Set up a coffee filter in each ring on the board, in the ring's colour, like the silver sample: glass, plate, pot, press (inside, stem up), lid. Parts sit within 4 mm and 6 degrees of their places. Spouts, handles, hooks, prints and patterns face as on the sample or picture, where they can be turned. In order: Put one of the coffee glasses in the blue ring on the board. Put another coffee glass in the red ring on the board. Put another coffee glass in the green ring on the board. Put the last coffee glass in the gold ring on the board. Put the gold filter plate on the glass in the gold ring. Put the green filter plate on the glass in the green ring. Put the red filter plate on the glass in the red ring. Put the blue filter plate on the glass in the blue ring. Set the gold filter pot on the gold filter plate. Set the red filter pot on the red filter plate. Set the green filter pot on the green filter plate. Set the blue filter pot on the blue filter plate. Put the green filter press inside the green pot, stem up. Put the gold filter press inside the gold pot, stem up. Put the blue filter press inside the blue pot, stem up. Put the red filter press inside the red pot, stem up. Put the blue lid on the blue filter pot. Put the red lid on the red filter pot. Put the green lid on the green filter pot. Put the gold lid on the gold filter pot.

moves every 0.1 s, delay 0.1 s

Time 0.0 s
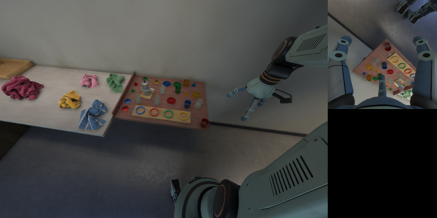C553 R598605335500600501401500490142t500418647i571541647m429541647e559509263

hold
R500503500
R500510499e500510500
R500518499e499520499
R500523498e499526500
R500522499500500500500e499524500
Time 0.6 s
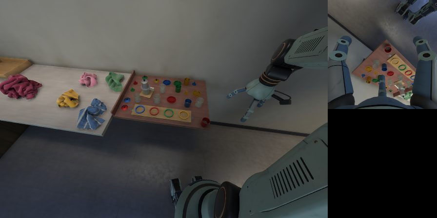C553 R598606334500600500401500490142t500418647i571541647m429541647e559508263

R500523501e500523501
R500520502e499522500
R500519501e499521499
R500520500e499520500
R500519500e499519500
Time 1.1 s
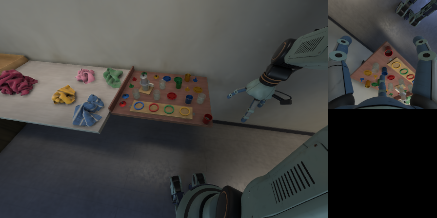C553 R598606334500600500401500490142t500418647i571541647m429541647e559509263

R500518501e499519499
R500514501501500500500e498519498
R500507500e498513498
hold
hold
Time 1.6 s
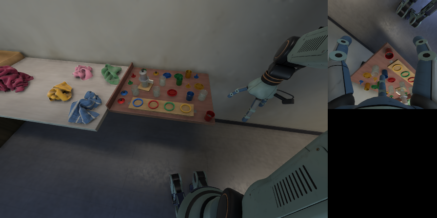C553 R598604333500600501401500490142t500418647i571541647m429541647e558510262

hold
hold
hold
B502502500
B507506500
B514511500
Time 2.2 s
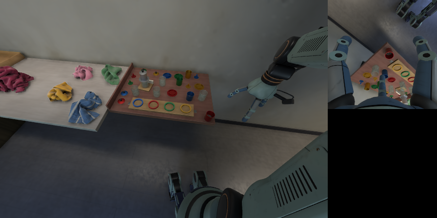C553 R598604333500600501401500490142t500418647i571541647m429541647e558510262

B520515500
B526520500
B531524500
B535527500
B539530500
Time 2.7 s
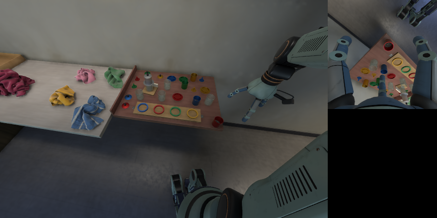C553 R598604333500600501401500490142t500418647i571541647m429541647e560510260

B541533500
B545536500
B546536500
B548537500
B547536500
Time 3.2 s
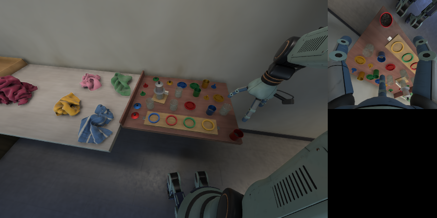C553 R598604333500600501401500490142t500418647i571541647m429541647e560510259

B546536500
B544535500
B543534500
B540531500
B536528500
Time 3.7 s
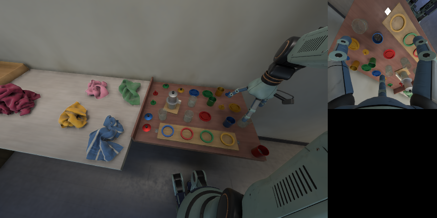C553 R599604333500600501401500490142t500418647i571541647m429541647e560510259

B531524500
B526520500
B521517500
B516512500
B509507500
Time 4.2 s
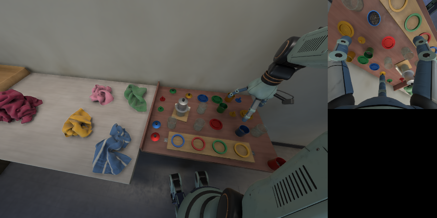C553 R598605333500600501401500490142t500418647i571541647m429541647e559510261

hold
hold
hold
hold
hold
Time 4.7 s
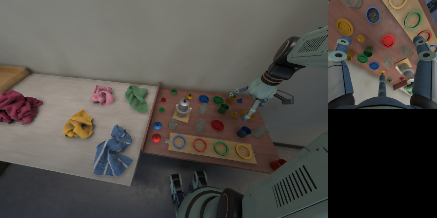C553 R598605333500600501401500490142t500418647i571541647m429541647e558510262

hold
R500499500t500501500i499500500m501500500
R498496502t500512500i490494500m510494500
R495495504
R489499510t500510499i491495499m509495499
R483505516t500507499i491495499m509495499
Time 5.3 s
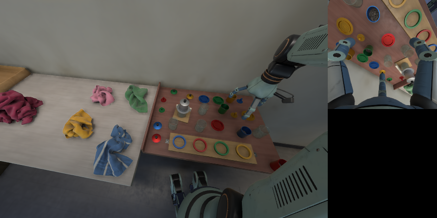C553 R597603334500600501401500490128t500428647i562536647m438536647e558510262

R477513521t500506500i490495500m510495500
R474519524t500505500i490494500m510494500
R472523526t500506500i489494500m511494500
R472525526t500507500i490494500m510494500
R472527526t500508500i496497500m504497500
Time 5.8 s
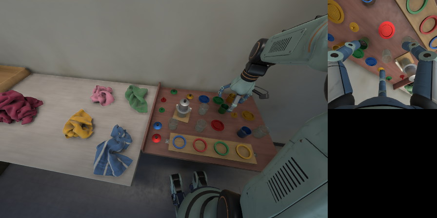C553 R585611345500600500401500490100t500438646i548528647m452528647e558513269

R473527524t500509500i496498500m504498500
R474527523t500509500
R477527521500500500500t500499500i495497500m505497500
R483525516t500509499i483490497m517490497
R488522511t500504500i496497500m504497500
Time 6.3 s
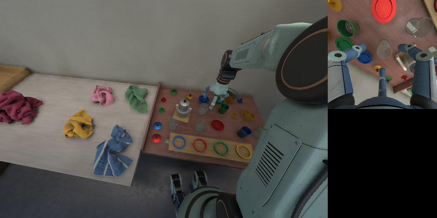C553 R572624357500600500401500490082t500450647i542524647m458524647e558520283

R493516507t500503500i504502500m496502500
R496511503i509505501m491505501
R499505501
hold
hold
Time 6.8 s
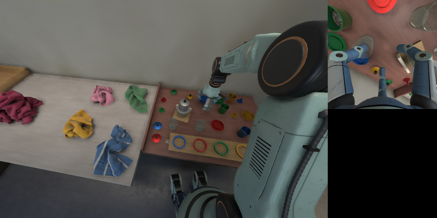C553 R567634361500600500401500490076t500453646i539523646m461523646e557523288

hold
hold
R504499502
R508498505
R514498509
R519499512
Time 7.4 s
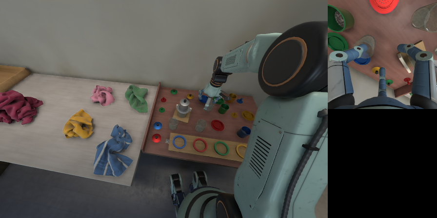C553 R568633362500600500401500490078t500453646i541523646m459523646e558524289

R520500513
R520501512
R515502509
R509502505
R504501503
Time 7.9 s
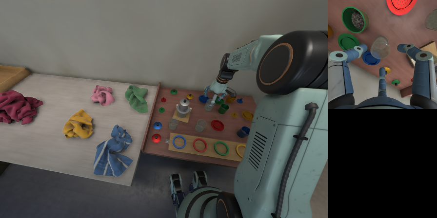C553 R578633369500600500401500490078t500453646i541523646m459523646e562528294

hold
hold
hold
hold
R500507499t500505500i496498500m504498500
R500514499
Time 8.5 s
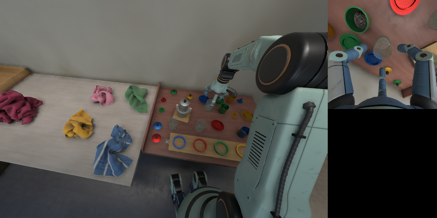C553 R579634369500600500401500490078t500453646i541523646m459523646e562529295

R499520500t500505500i496498500m504498500
R499523500t500505500i496498500m504498500
R500518500t500505500i496498500m504498500
R500510500t500505500i496498500m504498500
R500504500t500505500i496497500m504497500
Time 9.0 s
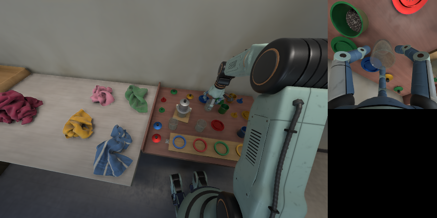C553 R579644369500600500401500490063t500461646i535520646m465520646e563532298

Rt500505500i496497500m504497500
Rt500505500i496497500m504497500
Rt500505500i496498500m504498500
Rt500499500i500501500m504498500
Rt500502499i498498499m502499499
Rt500505498i493495498m506497498
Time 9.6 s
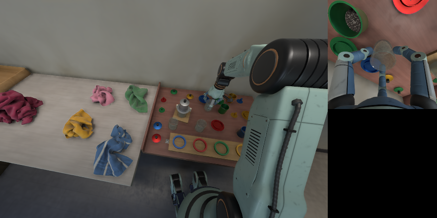C553 R579644369500600500401500490053t500466647i531518647m471517647e563532299

Rt500510498i489493497m510495497
R500499500t500510497i488493496m511494496
R500494500
R500488499
R498480498m510494497
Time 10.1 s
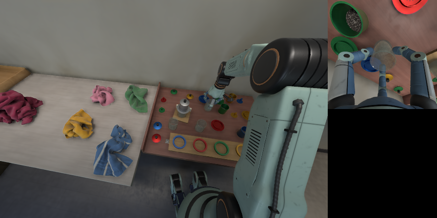C553 R579643369500600500401500490050t500468646i530517646m472517646e563532298

R495472495t500508498
R489467488
R483464481
R477468474
R472474469
